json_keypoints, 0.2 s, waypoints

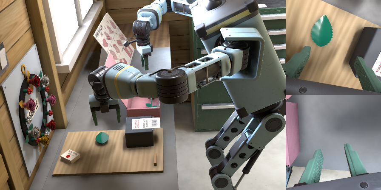R 427 -217 122, 0 0 -100, 33 -94 0, 40. L 558 296 126, 2 -14 -99, -99 -15 0, 80. Base. Camera 297 1536 920, 8 -87 -48, -100 -4 -8
{"right": {"points": [426.6, -217.5, 242.1, 416.9, -189.0, 122.2, 436.4, -245.2, 122.0]}, "left": {"points": [555.4, 312.9, 244.5, 508.5, 288.3, 125.7, 607.8, 303.5, 125.8]}, "base": [0.0, 0.0, 0.000]}

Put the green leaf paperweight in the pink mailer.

{"right": {"points": [426.6, -216.7, 241.4, 416.8, -188.2, 121.5, 436.3, -244.4, 121.3]}, "left": {"points": [586.2, 319.8, 244.6, 540.3, 294.9, 125.4, 639.4, 311.6, 126.1]}, "base": [0.1, 0.8, 0.000]}
